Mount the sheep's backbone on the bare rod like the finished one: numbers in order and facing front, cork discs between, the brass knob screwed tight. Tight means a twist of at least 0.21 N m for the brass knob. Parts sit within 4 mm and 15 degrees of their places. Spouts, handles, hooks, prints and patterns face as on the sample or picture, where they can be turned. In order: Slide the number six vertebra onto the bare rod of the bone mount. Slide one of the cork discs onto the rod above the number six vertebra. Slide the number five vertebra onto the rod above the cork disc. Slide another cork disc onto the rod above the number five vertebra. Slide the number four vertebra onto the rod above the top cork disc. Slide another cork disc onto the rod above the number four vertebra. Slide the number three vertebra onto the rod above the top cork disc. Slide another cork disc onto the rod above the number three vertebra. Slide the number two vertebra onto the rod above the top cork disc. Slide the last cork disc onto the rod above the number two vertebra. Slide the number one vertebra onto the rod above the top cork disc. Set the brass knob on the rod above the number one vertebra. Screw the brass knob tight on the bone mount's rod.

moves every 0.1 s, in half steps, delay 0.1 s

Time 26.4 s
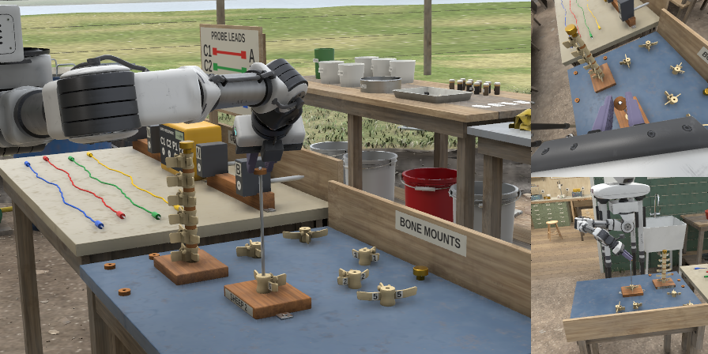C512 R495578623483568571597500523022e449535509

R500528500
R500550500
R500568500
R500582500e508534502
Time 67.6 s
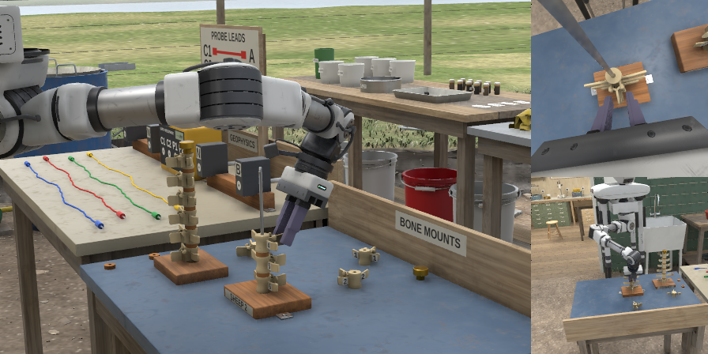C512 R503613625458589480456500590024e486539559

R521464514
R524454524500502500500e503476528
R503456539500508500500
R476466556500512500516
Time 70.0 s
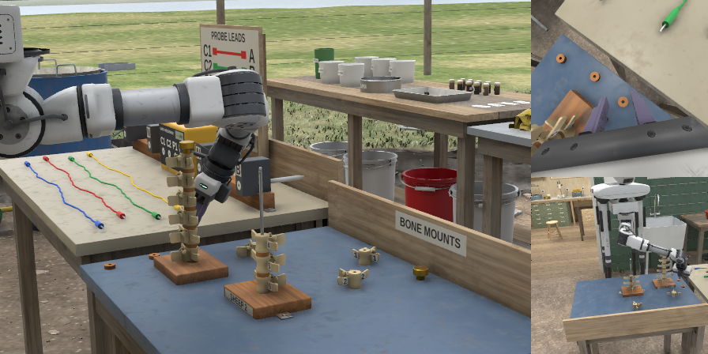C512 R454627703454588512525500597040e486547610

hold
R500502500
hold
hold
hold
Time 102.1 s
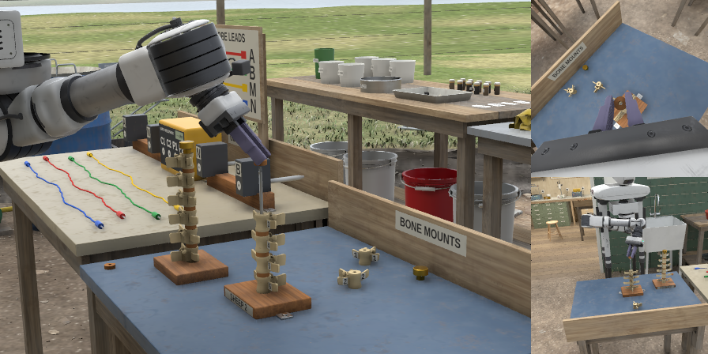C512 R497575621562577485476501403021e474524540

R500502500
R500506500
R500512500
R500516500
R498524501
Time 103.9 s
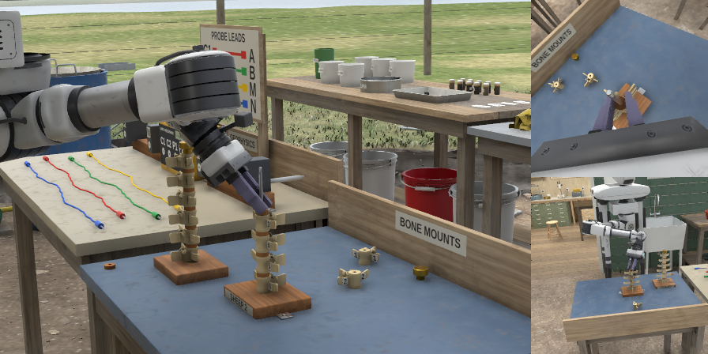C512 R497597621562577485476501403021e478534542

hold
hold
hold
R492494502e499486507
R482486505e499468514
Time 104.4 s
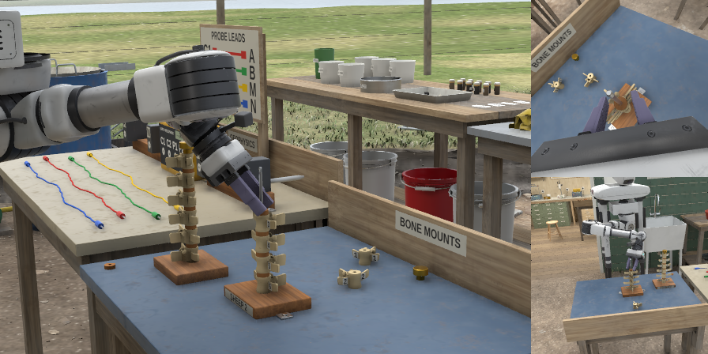C512 R497597621562577485476501403041e478534542

R464470510e498452522
R450454513e499454523
R454432511502496504500e489462506
R465416507502490508484
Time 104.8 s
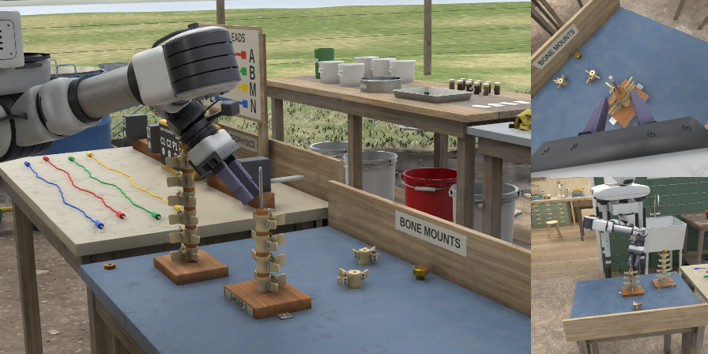C512 R490590623562577485476501403041e478525546

R481410508501486511500
R500416509501486511500
R530432514500482513500
R557452517502480517500
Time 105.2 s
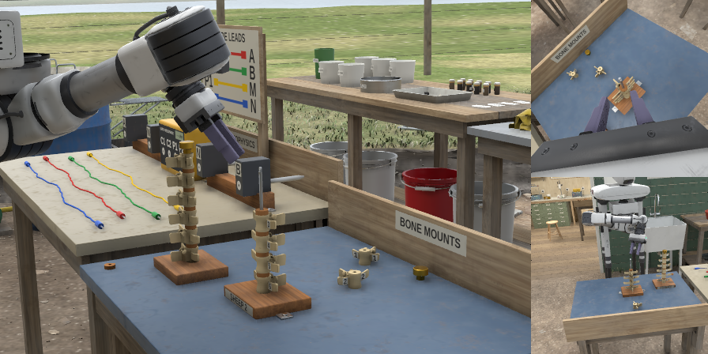C512 R485572624558581492484501401031e473520542

R581476520502478517500
R593498521500478518500e508532494
R594524523499476519500e514538501
R586546522499472519500e519546510
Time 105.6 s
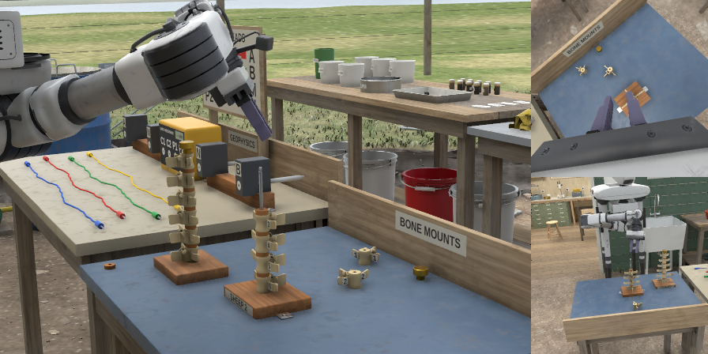C512 R501566628547588501500501400025e473525538

R573568518497472520500
R560584515497472520500
R548594513495472521500
R538598512495472521500e518554520
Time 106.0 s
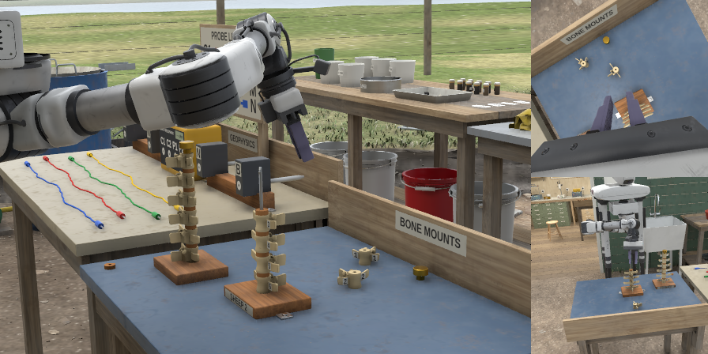C512 R517579632532594507520501402025e478536541

R532600510494472519500e517552523
R531600511492474518500e517550532
R531602511492474518500e519546540
R531600511491474516500
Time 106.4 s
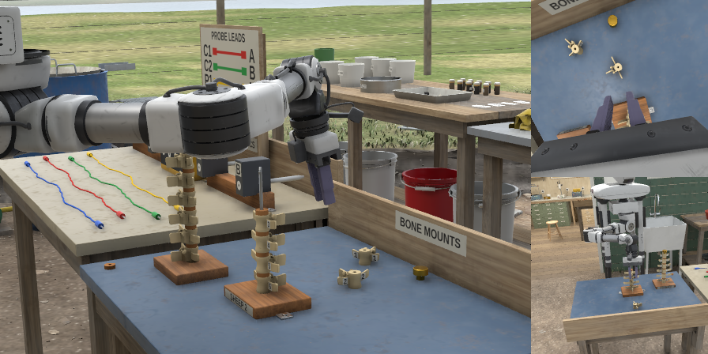C512 R525600635516598508540501408025e482548546

R527590508493478513500
R518588504494484510500
R511570503496490505500e505528522
R505550502496496502500
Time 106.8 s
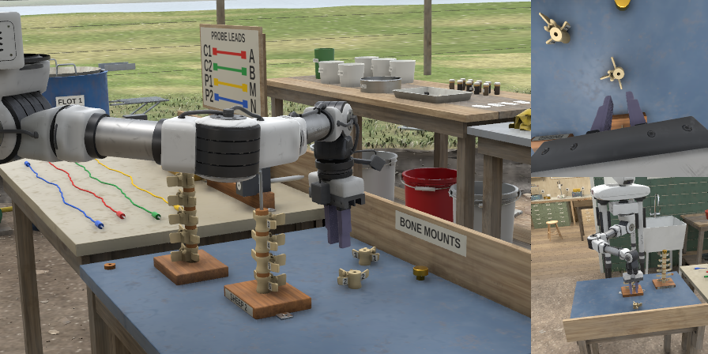C512 R531620636504600504554501416025e485558554

R501530502
R500518500500500500500
R500506500
hold
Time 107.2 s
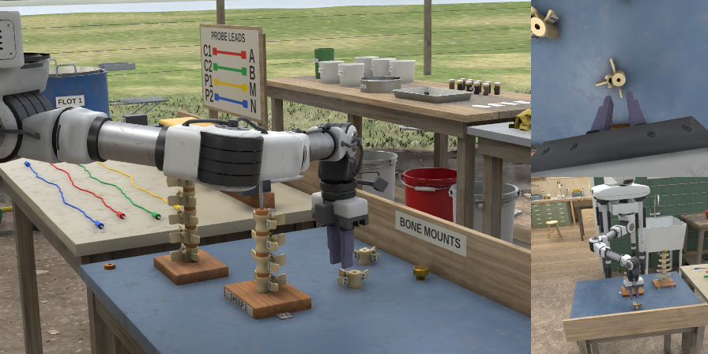C512 R531628637503600502556500417025e485561557

hold
hold
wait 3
R500506500
R500516500500498500500
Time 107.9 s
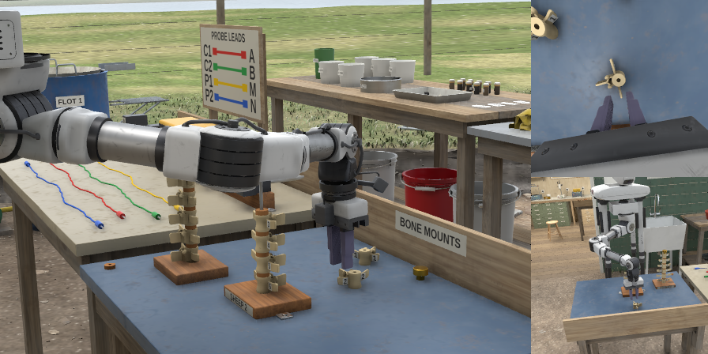C512 R531628637503600502556500417025e485561556

R500528500
R502538499500496500500
R502538499
R499530498
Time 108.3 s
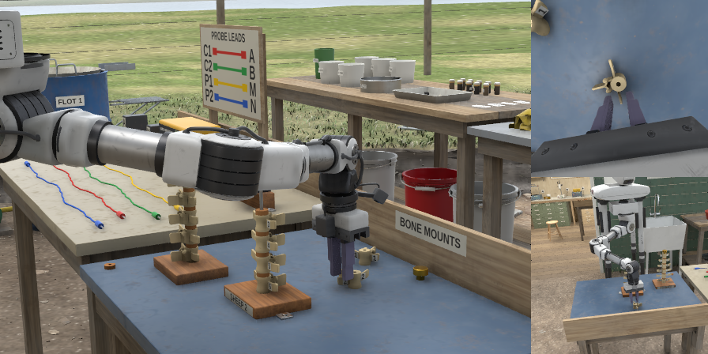C512 R531635636503600502558500418025e485564557

R499518498
R500510500
hold
hold
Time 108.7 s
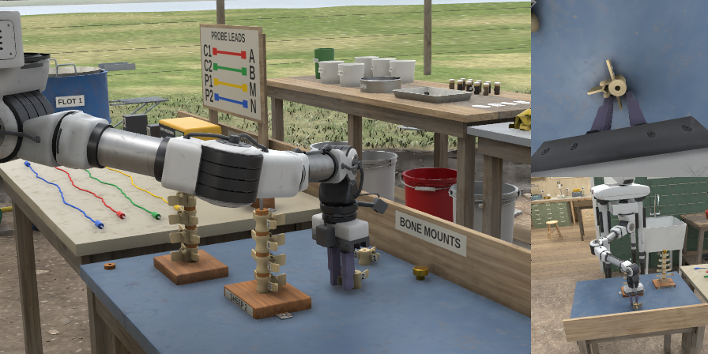C512 R531639636503600502558500418025e485567557

R500500500500500500476
hold
hold
hold
hold
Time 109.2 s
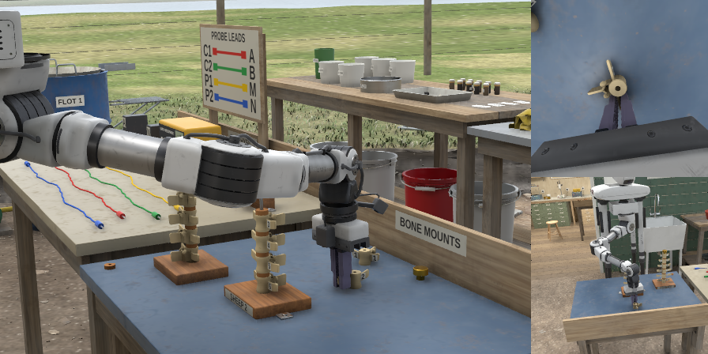C512 R531639636503600502558500418004e485567557

hold
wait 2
R500488500
R500472500500502500500e502478495
R497444499502508499500
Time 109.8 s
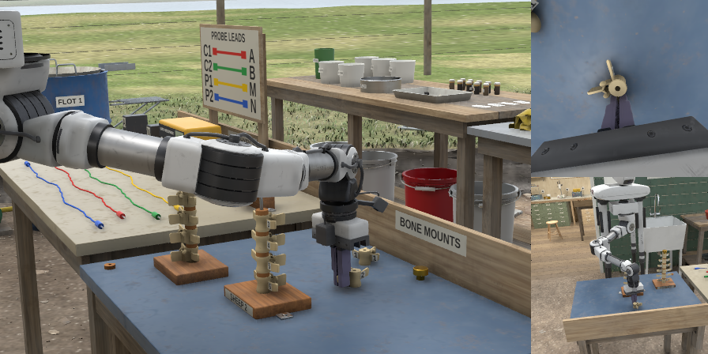C512 R531637636503600502558500418003e485566557

R492422498500518500500
R481408494500536500500
R474404494500550500500e499454485
R471406493501556502500e499450485
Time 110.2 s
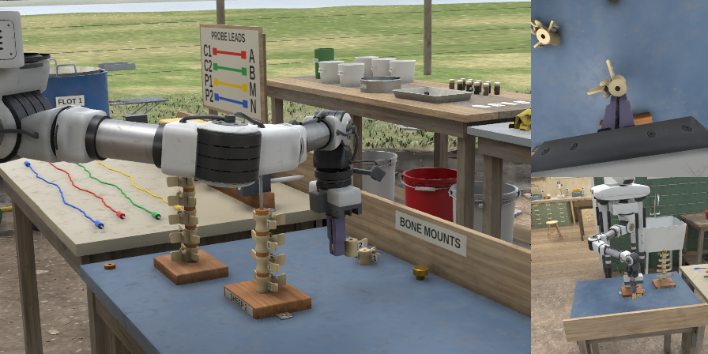C512 R528620636504600502540501409003e485559554

R472408494501556502500e498450488
R470412495499556503500
R471406493498558501500
R470412491498558501500e494450494
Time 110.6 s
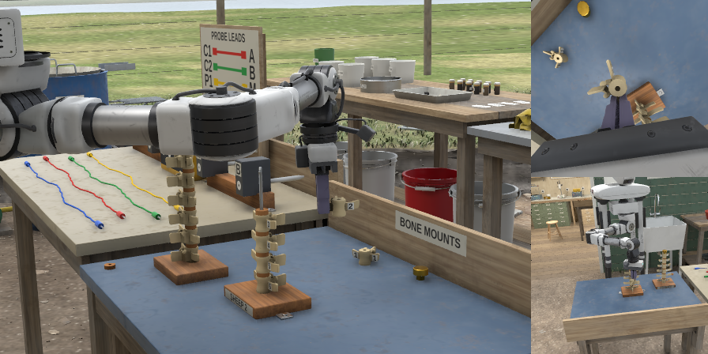C512 R522600634503600501499501400003e484548551

R471410493500558500500
R468414495500558500500
R464420492501558502500
R459428490501558502500e486454487
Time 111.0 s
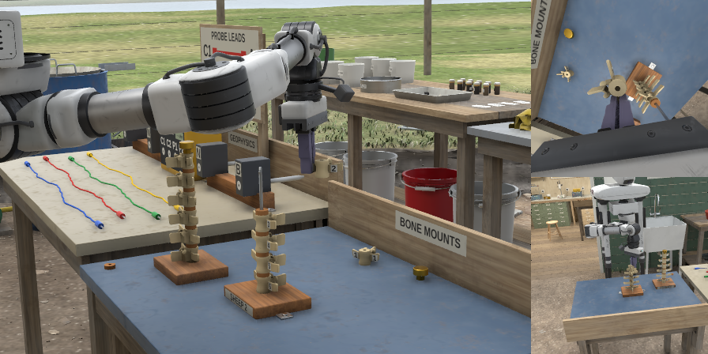C512 R515581633504600499457501410003e482538549

R453438489500558500500e484450486
R440454485498558501500e481458481
R430474483499556503500e480470475
R431500485501548502500e481482474
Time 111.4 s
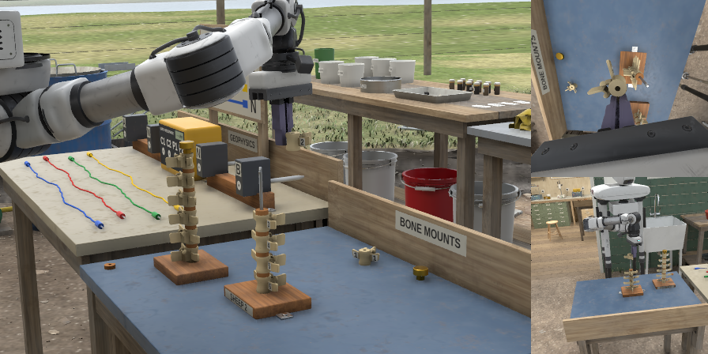C512 R504569630503600498423501436003e479529546

R441518486500538500500
R463528490500524500500
R485530497501510502500
R496522500
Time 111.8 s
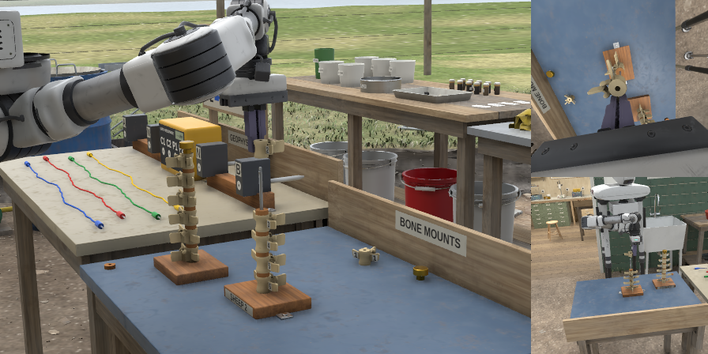C512 R493573628502600498410501456003e475527541

R500512500
R500504500
hold
hold
hold
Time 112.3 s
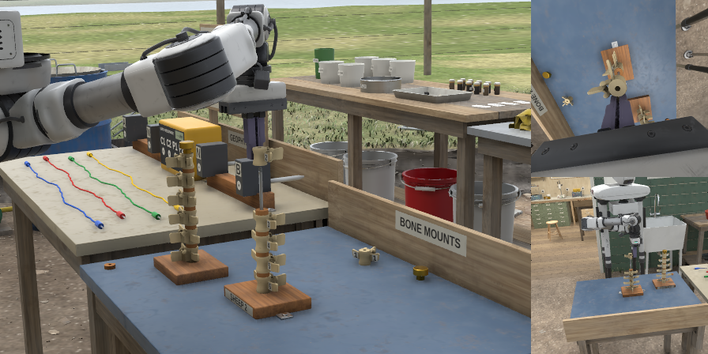C512 R493575628501600498410500456003e476529540

R500504500
R500506500
R500506500
R500504500
R500508500
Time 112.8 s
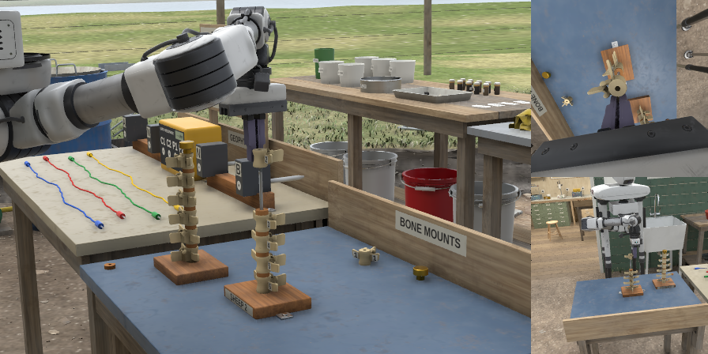C512 R493576628501600498410500456003e476529540

R500510500
R500510500
R500508500
R500506500
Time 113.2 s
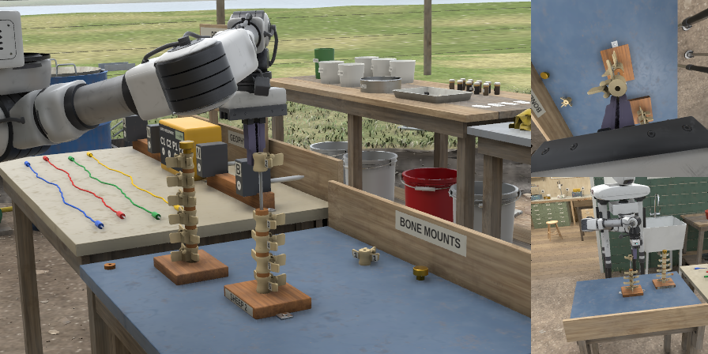C512 R493578628501600498410500456003e476530540

R500506500
hold
hold
hold
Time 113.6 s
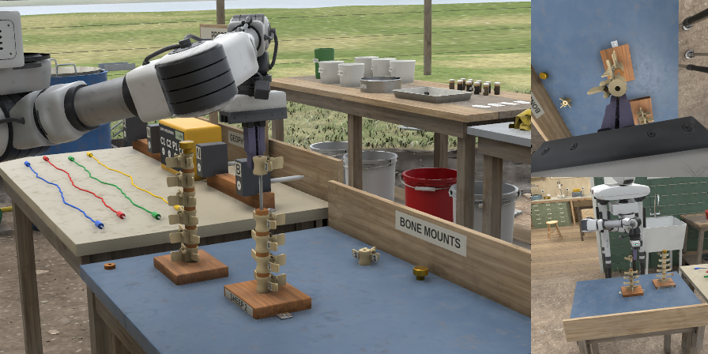C512 R493579628501600498410500456003e476531540

R500510500
R500524500e500506496
R500546500e502516495
R500562500e504526500
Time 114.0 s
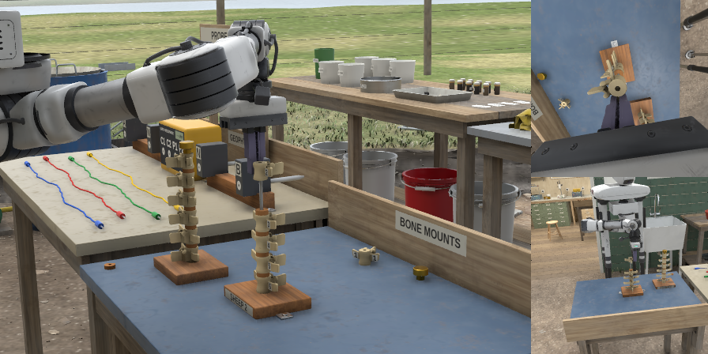C512 R493583628501600498410500456003e476532540

R500560500
R500546500
R500528500
R500512500500502500521
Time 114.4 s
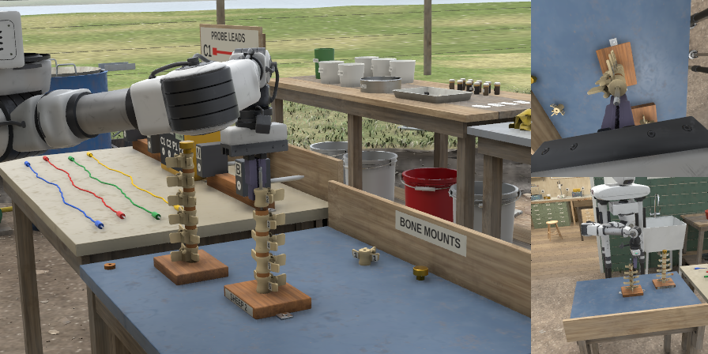C512 R493594628501600498410500456003e477537539

R500504500
hold
hold
hold
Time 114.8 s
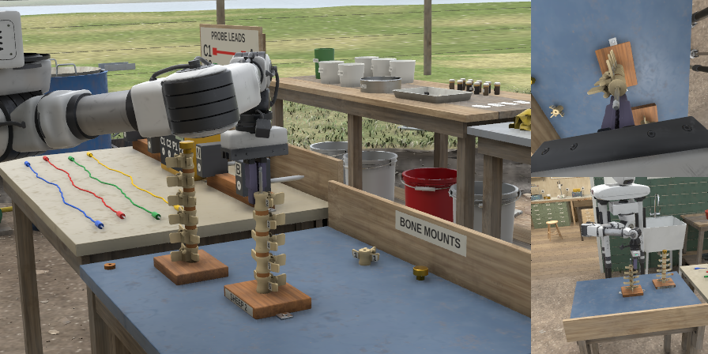C512 R493595628501600498410500457009e477538539

hold
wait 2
R498492505
R493480513
R486458525500498500500
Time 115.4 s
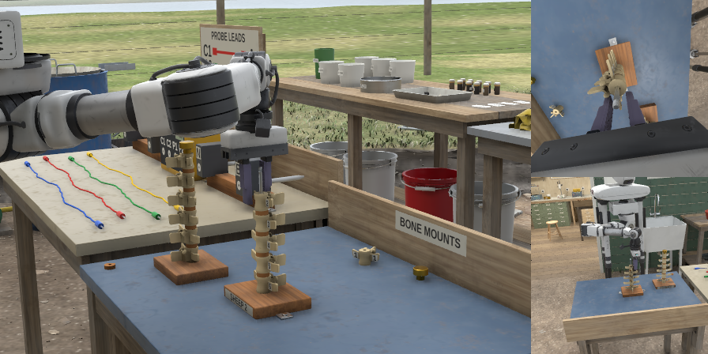C512 R493595628501600498410500457024e478538540

R481440537500496500500e510462536
R476432540497492499500e510454540
R468434538497488499516e509462538
R444450532496480497500e507468535
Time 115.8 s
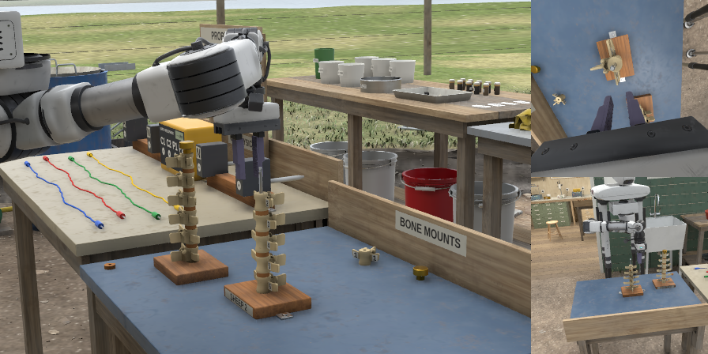C512 R489583635502600497411500454024e480531546

R423470530496472497500e507474539
R406484528496468497500e507478544
R399492527496468497500e509480550
R396498526495468496500e511480558
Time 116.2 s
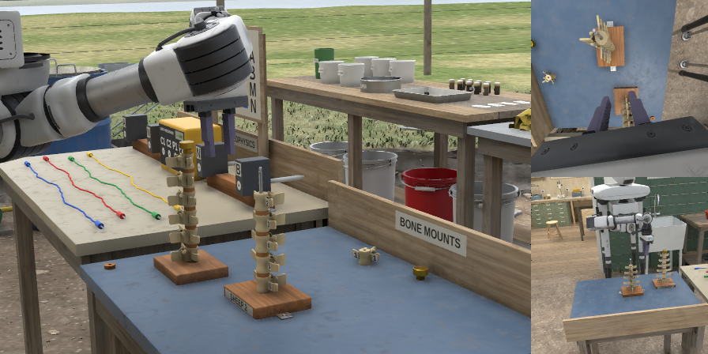C512 R474575642504600495421500438039e481525555

R396500526495468496500e511480567
R396500526496468497500e507478573
R396502526496466497500e503474582
R398508530496464497500
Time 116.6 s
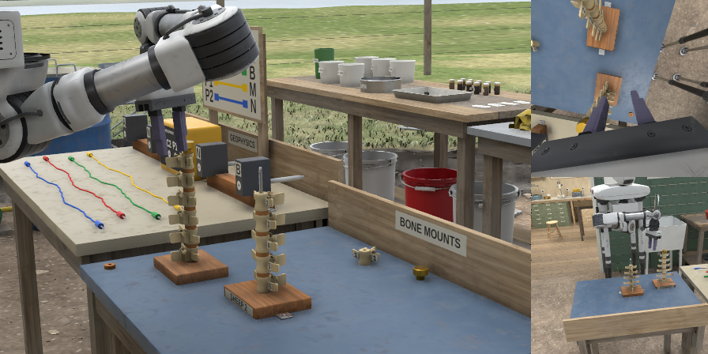C512 R451575648509599494439501421040e483520569

R402518532497462495500
R412536538497458495500
R423552543499456494500
R440570548499454494500e482514611
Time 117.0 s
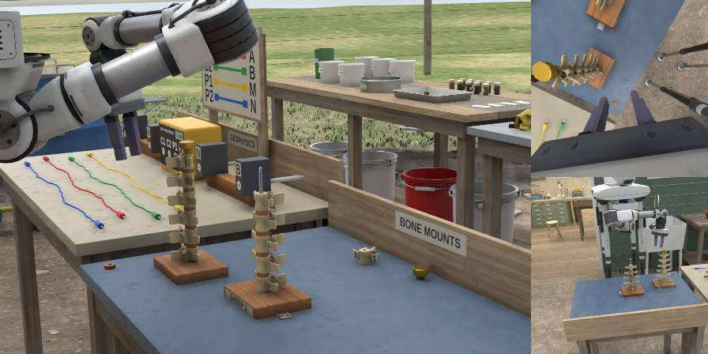C512 R430579655515599494464500407040e483517592

R457582550498454492500e481520601
R470588550501454493500e483534586
R479592550501456493500e486544576
R486596550501456493500e486544567
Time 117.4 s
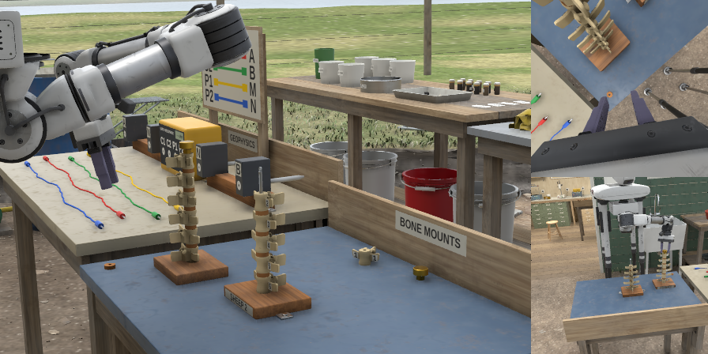C512 R420596665522598499497500400040e480521614

R486596550503458494500
R489594542503462494500
R491590534503470496500
R495574521503482496500
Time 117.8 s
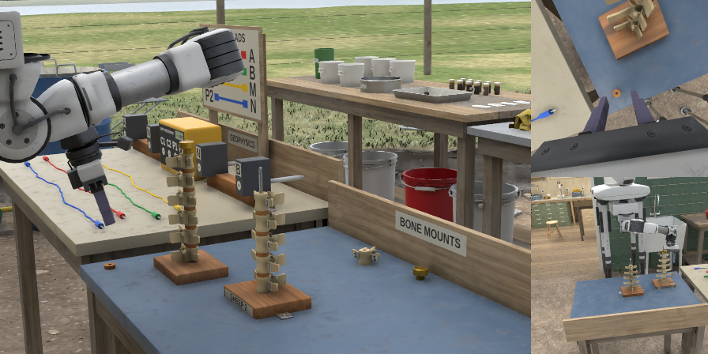C512 R417617675526596508528500404040e476532628

R498552510502492499500e493526517
R499532503
R501518502
hold
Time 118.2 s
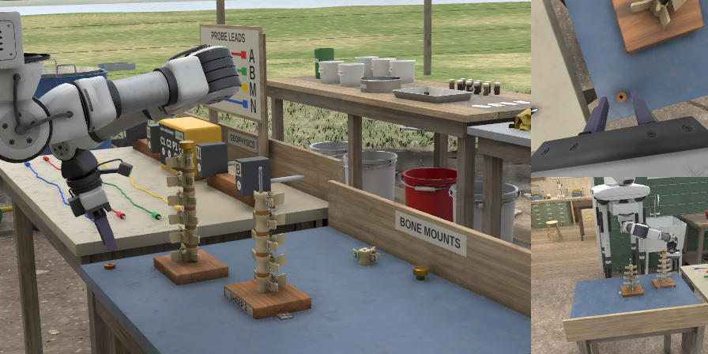C512 R416629678526596511536500407040e475539633

hold
R500500500
hold
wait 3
R500506500
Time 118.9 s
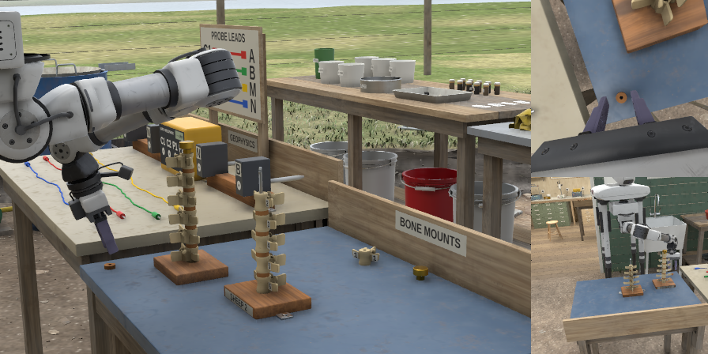C512 R416630678526596511536501407040e475539633

R500512500
R500524500
R500534500
R500534500
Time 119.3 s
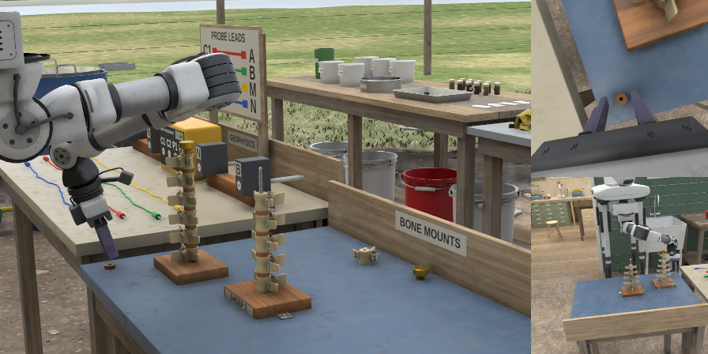C512 R416634678526596511536501407040e475541633

R500526500
R500516500
R500508500
hold
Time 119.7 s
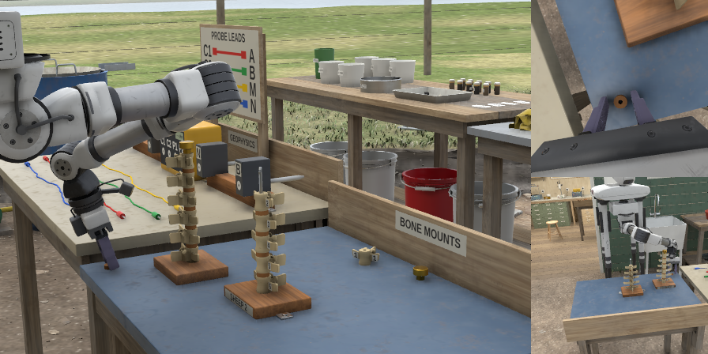C512 R416639678526596511536501407040e474545635

hold
R500500500500500500460
hold
hold
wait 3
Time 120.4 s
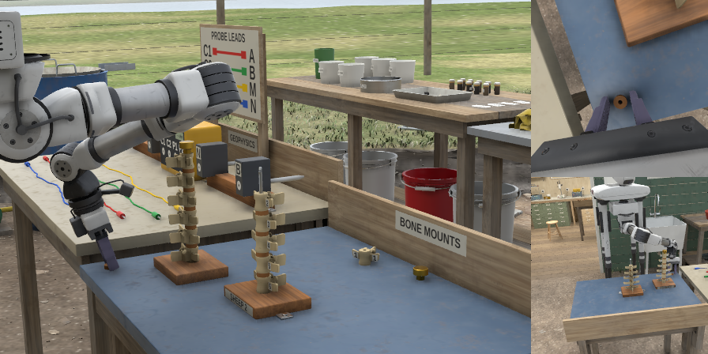C512 R416639678526596511536501407029e474546635

hold
hold
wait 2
R500488500
R502474499
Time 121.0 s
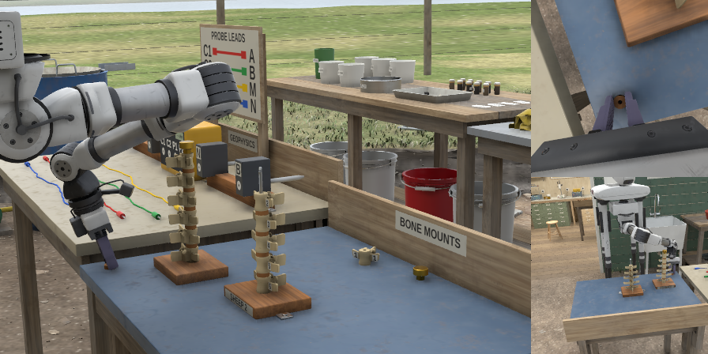C512 R416639678526596511536501407021e474546635

R505448497500502500500e506460486
R511424492500506500500e509444475
R521408484499510498500e517436459
R533402478499516498500e519438447
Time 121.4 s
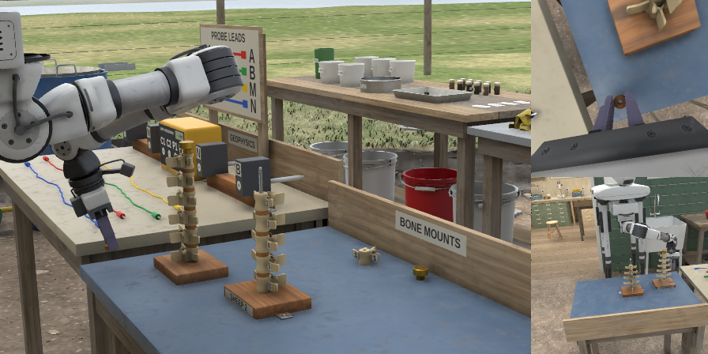C512 R418626677527596510533501406021e476538631

R538400473500520500500e520438435
R540400472500522500500e517440430
R541402471499522498500e520466431
R541402471498522501500e522488431
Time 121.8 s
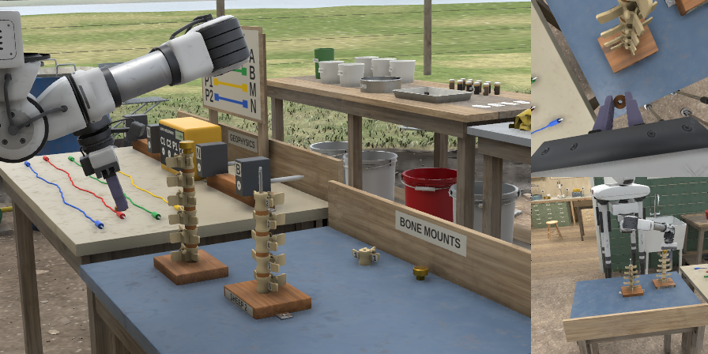C512 R426604671528596507519501402021e479525618

R543404470498522501500
R547406468500524500500
R553410463499524498500
R561420456499526498500
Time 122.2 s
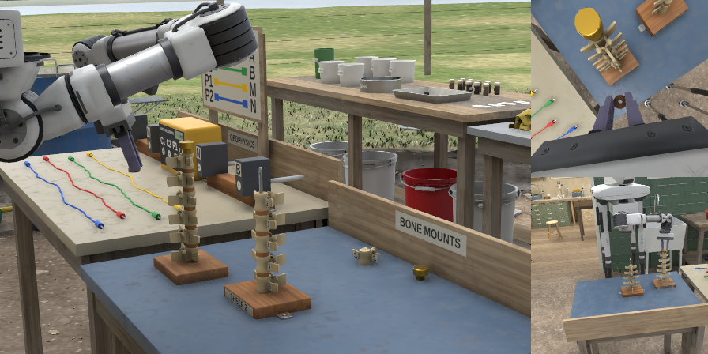C512 R435584665529596502503501400021e483520602

R571434451500528500500e502482406
R577448445498530501500e499488401
R583466442498530501500e497498402
R584480441499528498500e494500404
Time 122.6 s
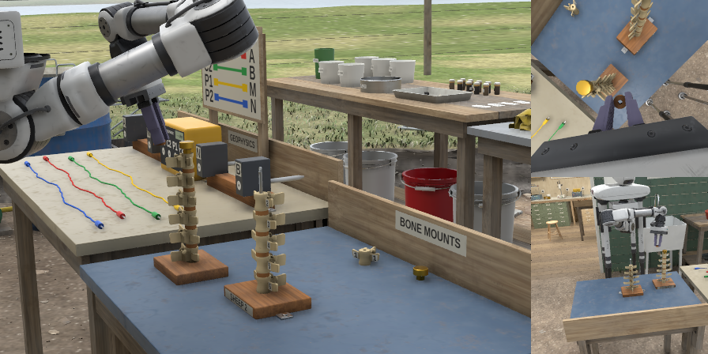C512 R450570653528596495482500402021e483516582

R584490441499526498500e486496406
R582498441500524500500e483504414
R578500442500524500500e484510420
R575500446500524500500e485512433
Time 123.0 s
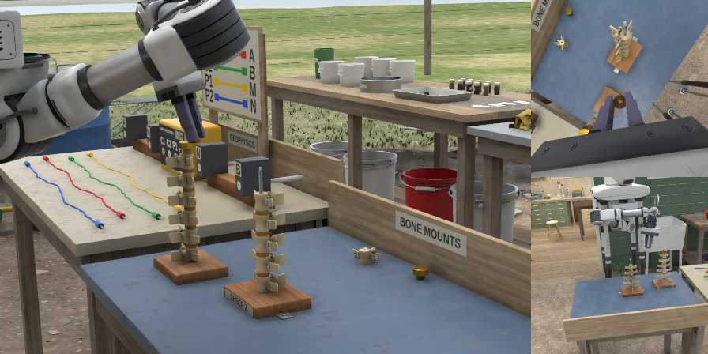C512 R468568640526596490464501407021e480516562

R575500449499522498500e485514442
R572500448499522498500e483514448
R570500449500522500500e483512450
R566502453500520500500e485510458
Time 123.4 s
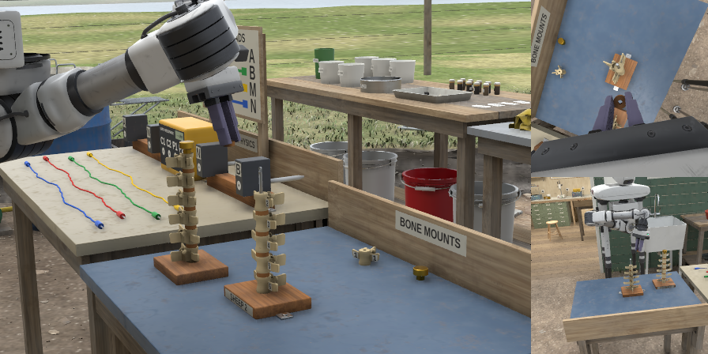C512 R484568629525596486448501414021e477519549

R558512460499518498500e490512469
R547524468499514498500e494514476
R528528480500508500500
R511526492
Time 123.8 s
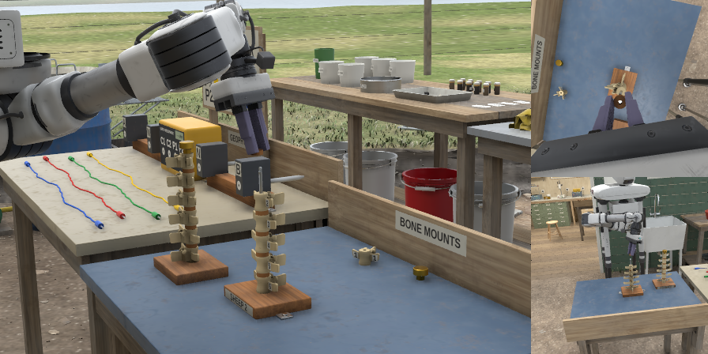C512 R495572621523596483438500421021e474522541

R503520496
R500512500
hold
hold
